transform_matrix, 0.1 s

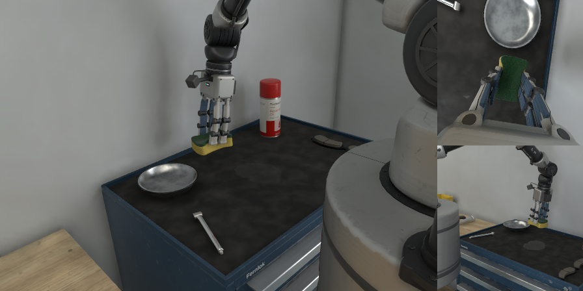R 615 -128 1062, 4 17 -99, 98 -20 0, 44. Camera -72 454 1448, 68 -60 -42, -68 -73 -5
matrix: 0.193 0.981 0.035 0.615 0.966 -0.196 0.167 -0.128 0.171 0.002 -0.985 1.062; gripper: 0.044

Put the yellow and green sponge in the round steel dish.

matrix: 0.193 0.981 0.034 0.618 0.966 -0.196 0.170 -0.073 0.173 0.000 -0.985 1.062; gripper: 0.042
